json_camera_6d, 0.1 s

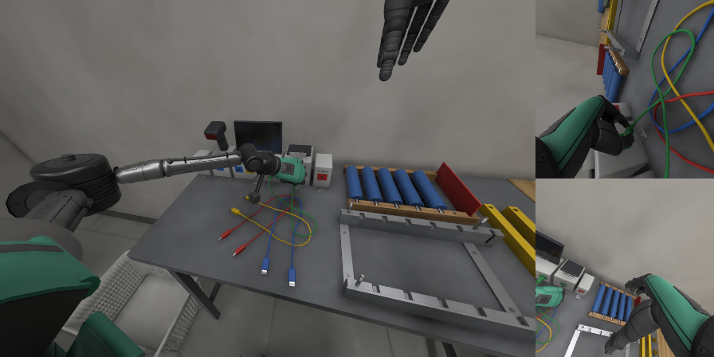R 195 -188 295, 8 78 63, 44 -59 68, 96, tips 15 -12 123, 21 106 124, 4 106 125, -13 107 122, -28 104 102. L 95 11 623, 21 22 95, -97 -8 23, 4, tips 15 -33 125, 16 -60 126, 7 -44 64, -10 -42 57, -22 -42 52. Base. Head 26 30. Camera 1264, -8 -78 -63
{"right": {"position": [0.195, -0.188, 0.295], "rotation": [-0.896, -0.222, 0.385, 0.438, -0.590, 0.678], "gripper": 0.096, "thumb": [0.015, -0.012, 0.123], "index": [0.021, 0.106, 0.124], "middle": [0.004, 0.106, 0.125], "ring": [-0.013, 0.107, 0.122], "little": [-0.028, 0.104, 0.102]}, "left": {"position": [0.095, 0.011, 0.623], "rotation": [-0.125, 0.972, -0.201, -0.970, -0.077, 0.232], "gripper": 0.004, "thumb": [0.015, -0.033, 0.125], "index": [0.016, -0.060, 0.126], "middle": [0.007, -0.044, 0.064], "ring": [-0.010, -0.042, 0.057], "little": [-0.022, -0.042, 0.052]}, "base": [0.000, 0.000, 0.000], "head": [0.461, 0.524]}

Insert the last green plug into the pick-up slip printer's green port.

{"right": {"position": [0.195, -0.188, 0.296], "rotation": [-0.896, -0.222, 0.385, 0.438, -0.590, 0.678], "gripper": 0.096, "thumb": [0.015, -0.012, 0.123], "index": [0.021, 0.106, 0.124], "middle": [0.004, 0.106, 0.125], "ring": [-0.013, 0.107, 0.122], "little": [-0.028, 0.104, 0.102]}, "left": {"position": [0.098, 0.005, 0.630], "rotation": [-0.124, 0.972, -0.200, -0.970, -0.076, 0.232], "gripper": 0.000, "thumb": [0.016, -0.042, 0.122], "index": [0.017, -0.051, 0.123], "middle": [0.006, -0.044, 0.064], "ring": [-0.011, -0.042, 0.057], "little": [-0.021, -0.041, 0.052]}, "base": [0.000, 0.000, 0.000], "head": [0.461, 0.524]}
